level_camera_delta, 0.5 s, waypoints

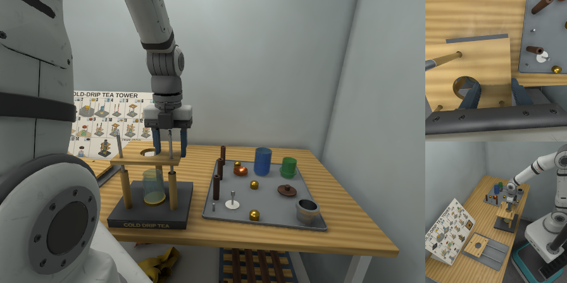R -105 234 516, 0 100 0, 100 0 -2, 55. Base. Camera 414, 1 37 93, 100 -2 0

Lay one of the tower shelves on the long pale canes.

R500531499500501501490 B499500500
